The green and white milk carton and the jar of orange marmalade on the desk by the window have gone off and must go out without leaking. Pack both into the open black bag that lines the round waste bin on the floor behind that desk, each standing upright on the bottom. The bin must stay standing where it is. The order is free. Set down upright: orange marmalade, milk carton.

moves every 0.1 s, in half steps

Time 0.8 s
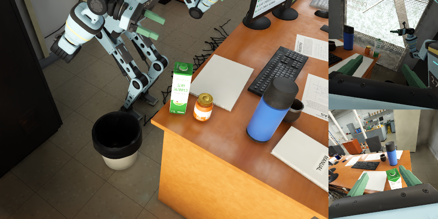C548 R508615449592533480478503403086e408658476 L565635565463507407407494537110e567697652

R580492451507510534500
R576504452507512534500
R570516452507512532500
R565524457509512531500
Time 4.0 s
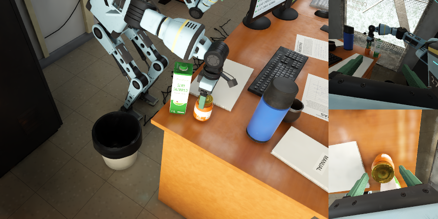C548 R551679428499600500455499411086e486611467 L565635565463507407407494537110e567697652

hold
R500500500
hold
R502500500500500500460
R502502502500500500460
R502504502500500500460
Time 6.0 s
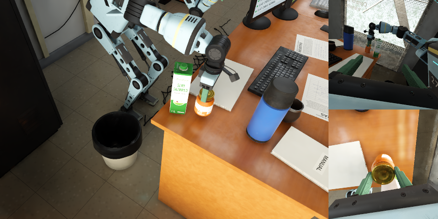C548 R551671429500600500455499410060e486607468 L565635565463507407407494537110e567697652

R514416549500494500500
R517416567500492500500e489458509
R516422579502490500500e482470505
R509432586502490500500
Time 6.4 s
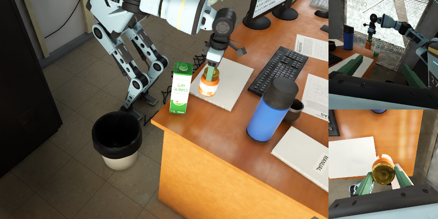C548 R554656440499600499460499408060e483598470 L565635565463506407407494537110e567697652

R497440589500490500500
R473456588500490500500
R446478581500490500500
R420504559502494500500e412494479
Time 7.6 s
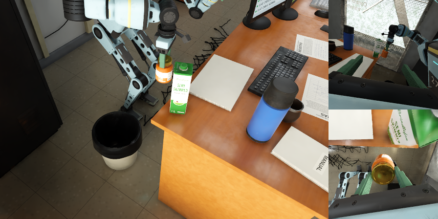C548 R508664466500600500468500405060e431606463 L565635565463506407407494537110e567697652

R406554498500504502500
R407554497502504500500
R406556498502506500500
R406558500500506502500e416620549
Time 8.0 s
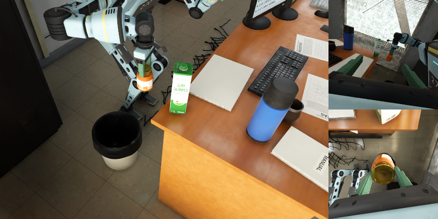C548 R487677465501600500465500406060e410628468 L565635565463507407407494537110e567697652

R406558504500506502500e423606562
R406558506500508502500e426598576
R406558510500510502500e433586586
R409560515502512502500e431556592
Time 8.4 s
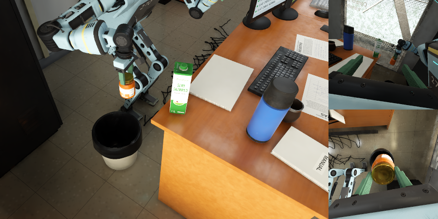C548 R468690466501600499459500409060e394650484 L565635565463507407407494537110e567697652

R412560523502514502500e434538598
R416560533500516502500e442534603
R423560544500520500500e449530610
R434564555500522500500
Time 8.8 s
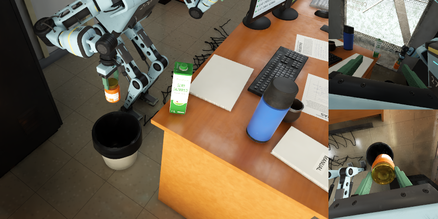C548 R450704473500600500448500414060e381658506 L565635565463507407407494537110e567697652

R445568563500522502500
R459576563500522502500
R471582561500520500500
R480588556502516500500
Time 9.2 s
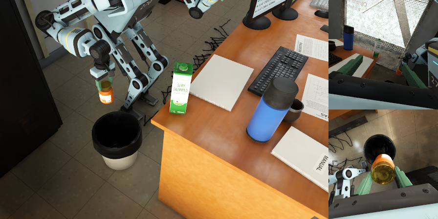C548 R441721486500600499435500424060e376662527 L565635565463507407407494537110e567697652

R488594547502514502500
R491598539500512502500
R494600531500508500500
R498602522500506500500
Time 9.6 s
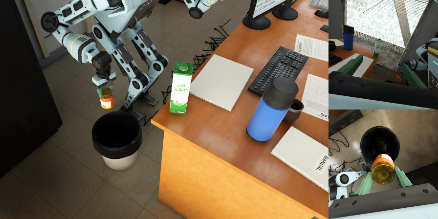C548 R439743494500600500429500430060e378668537 L565635565463507407407494537110e567697652

R497600516500504500500
R499592512500504500500
R499578508
R500556502
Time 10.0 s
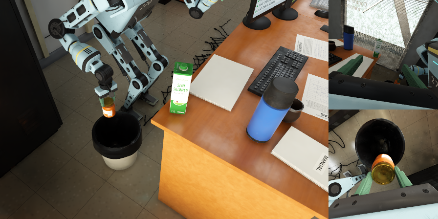C548 R439762497500600500427500432060e383677540 L565635565463507407407494537110e567697652

R498536500e514520505
R500516500
hold
hold
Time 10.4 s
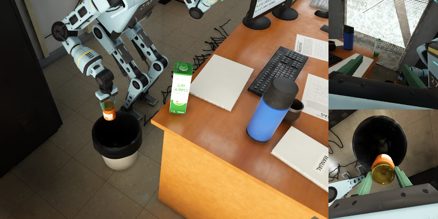C548 R439769497500600500427500432060e385679540 L565635565463507407407494537110e567697652

hold
hold
R498504500e498500494 L500508500e505502514
R498516502e495508490 L502522500e512508527
R498530502e495520488 L502536500e515520531
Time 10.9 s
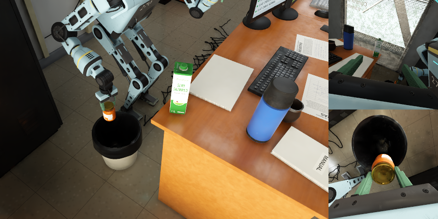C548 R439771497500600500427500432060e385680539 L565637565463507407407494536110e568698655

R498540502502500500500e499530488 L500546500e510530529
R498550500e503536490 L500554500e504534530
R500546500e503536492 L502550502e506534524
R500538500e502532494 L500542502e509534513
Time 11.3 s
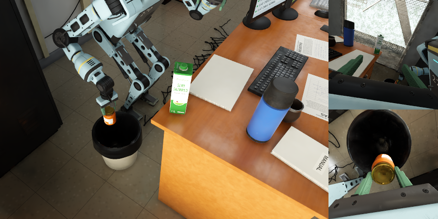C548 R438782497500600501427500432060e385688537 L565648565463507407407494536110e569705661

R500534500e500532494 L500538500e511534509
R500540500e502534494 L500542500e509534511
R502540500e504534494 L500542500e509534511
R500536500e502532496 L500540500e511534509
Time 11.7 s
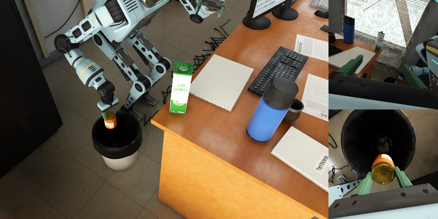C548 R438791497500600501427500432060e386695536 L565657565463507407407494537110e571713664

R500534498e502532496 L500538500e513534509
R500536498e502532496 L500538502e515534509
R502536498e502534496 L500538502e517534511
R502530500e500530496 L500532500e523530508
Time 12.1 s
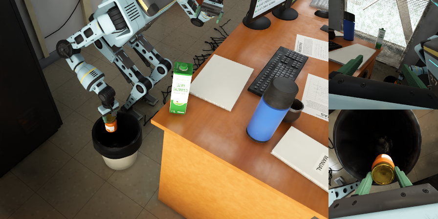C548 R438799497500600501427500432060e386702535 L565666565463507407407494537110e574720666

R504518500498500500500e498522498 L500520500e525520506
L498506502e517506507
R500498498
hold
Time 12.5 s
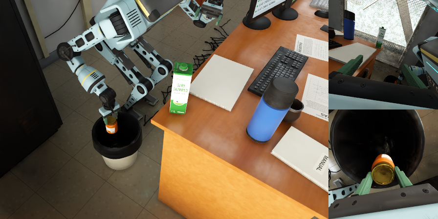C548 R439802497500600500427500432060e386705535 L565668565463507407407494537110e578722667

hold
hold
R500514500
R500534498
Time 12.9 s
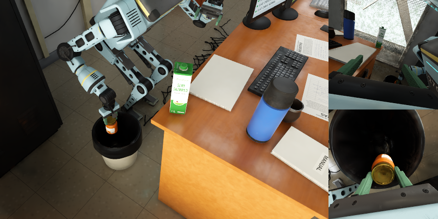C548 R439802497500600500427500432060e387706535 L565668565463507407407494537110e578722667

R500556496
R498572496
R498588496
R498598498500502500500
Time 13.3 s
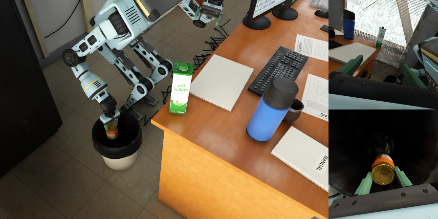C548 R439817496500600500427500432060e393715534 L565668565463507407407494537110e578722667

R498600498
R498600498
R498600500
R498598502
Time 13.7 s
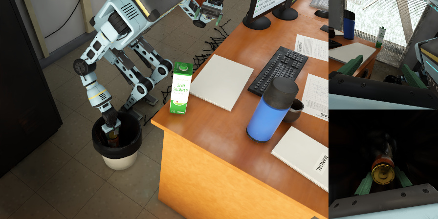C548 R439843495500600500426500432060e406727530 L565668565463507407407494537110e578722667

R496586500
R496574500
R496554500
R498534502
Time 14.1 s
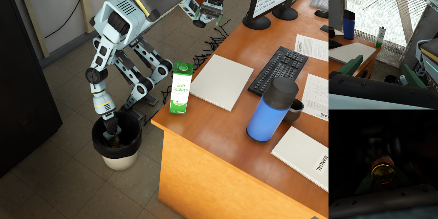C548 R439860495501600500427500432060e421736525 L565668565463507407407494537110e578722667

R496514502
R498502500
R498498500
hold
hold
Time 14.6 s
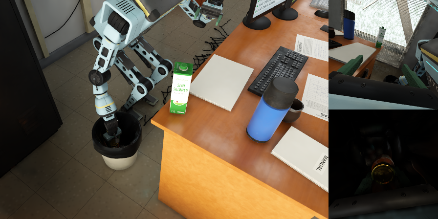C548 R439862495500600500427500432060e424737524 L565668565463507407407494537110e578722667

hold
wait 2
R500500500
R500504500
R500508500
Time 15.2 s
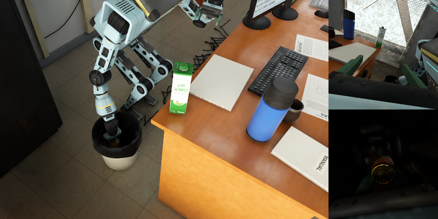C548 R439863495500600500427500432060e425737524 L565668565463507407407494537110e578722667

R500510500
R500510500
R500508500
R500508500
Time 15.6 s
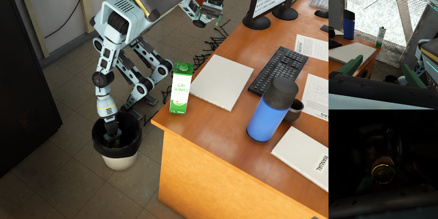C548 R439865495500600500427500432060e429738522 L565668565463507407407494537110e578722667

R500508500
R500510500
R500496500
hold
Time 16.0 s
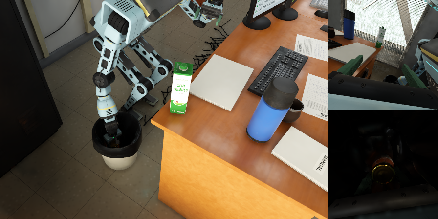C548 R438866495500600500427500432060e430739522 L565668565463507407407494537110e577722667

hold
hold
R500498500
hold
R500502500500500500534
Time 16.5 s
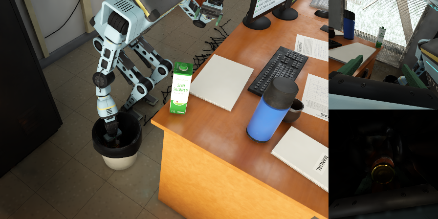C548 R439866495500600500427500432060e430739522 L565668565463507407407494537110e578722667

hold
R500502500
hold
hold
hold
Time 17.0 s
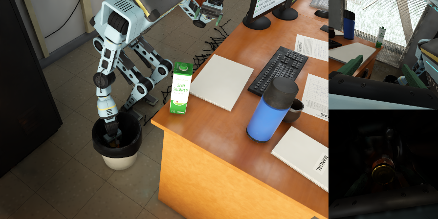C548 R439866495500600500427500432094e431739521 L565668565463507407407494537110e578722667

R502486500
R504468496498500498500
R507448487494498494500
R514434479491496491500
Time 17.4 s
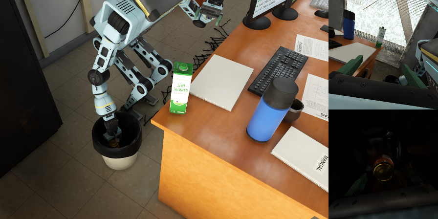C548 R439860494502600498427500432094e421735525 L565668565463507407407494537110e578722667

R524418468487494487500
R531406459483494483500e426456530
R537400455480492482500e436456525
R540400453478492480500
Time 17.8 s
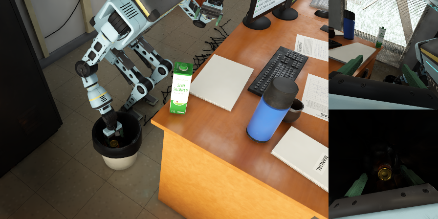C548 R445840487513598487430500429094e405726530 L565668565463506407407494537110e578722667

R542402450478490478500
R540402451480490478500
R542400448480490478500
R542400450480490478500
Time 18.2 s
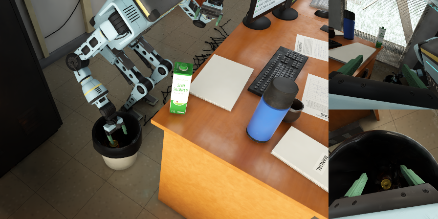C548 R454818477530592474435500424094e395717531 L565668565463506407407494537110e577722667

R542400452480490478500
R542398454482492477500e468456478
R543398456484492477500e470454472
R541396457484490479500
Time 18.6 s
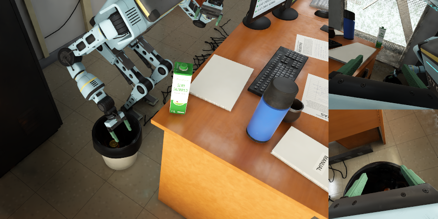C548 R463796467546582466440500420094e388707527 L565668565463506407407494537110e578722667

R539396459484490481500
R539396461486490481500
R537394463489490483500
R537394467491490483500e483444459
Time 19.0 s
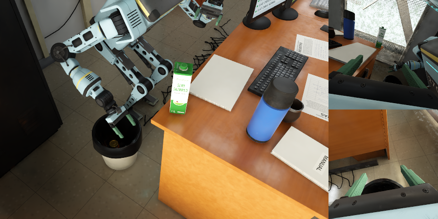C548 R471773459559571462446500416094e383697520 L565668565463507407407494537110e578722667

R536394469491492485500e483442463
R534392471491492487500e487440463
R534392473493492489500
R532392475493492489500
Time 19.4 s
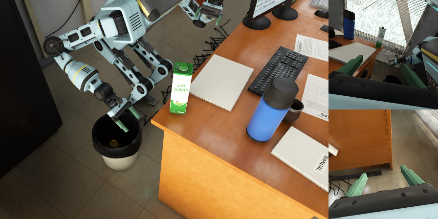C548 R478749453568563462451500413094e381684512 L565668565463507407407494537110e577722667

R530390478495492490500
R530390479495492490500e497426464 Le502500500
R531390481495492492500e501428468
R531390483498492494500e502444478
